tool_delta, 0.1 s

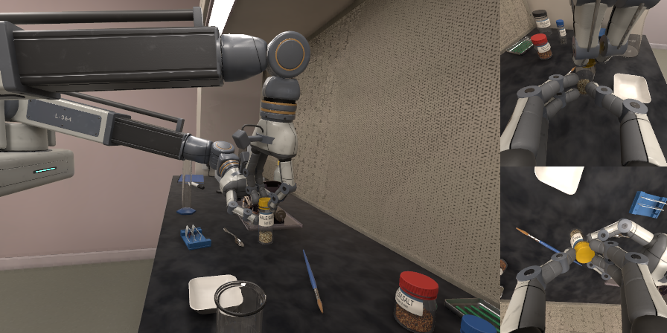R 36 113 451, -5 98 20, -65 -18 73, 17, tips 0 -17 145, 12 15 147, -12 18 147. L 28 160 478, 42 42 -80, -90 7 -44, 8, tips 0 11 143, 12 -15 145, -12 -13 145. Camera 268, 1 12 99, 100 -5 0

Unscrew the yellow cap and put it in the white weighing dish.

R498503499499499466485t500517493i500486495m500487494 L501501503499500500499t500500500i500501500m500499500
